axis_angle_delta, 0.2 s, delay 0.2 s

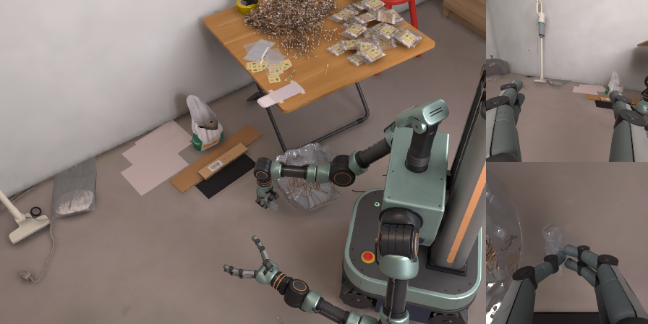R 603 -155 71, 0 -1 -100, 52 85 -1, 0, tips 0 -10 145, 12 4 143, -12 3 143. L 566 252 323, 92 -39 6, -39 -92 0, 126, tips 0 75 145, 12 -74 147, -12 -74 147. Camera 146 1086 1853, 27 -61 -75, -95 -29 -10

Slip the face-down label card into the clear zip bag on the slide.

right position: 1.0 2.0 1.5; thumb: 0.0 0.3 -0.1; index: 0.0 -0.3 -0.1; middle: 0.0 -0.2 -0.1
left position: 0.0 0.0 0.0
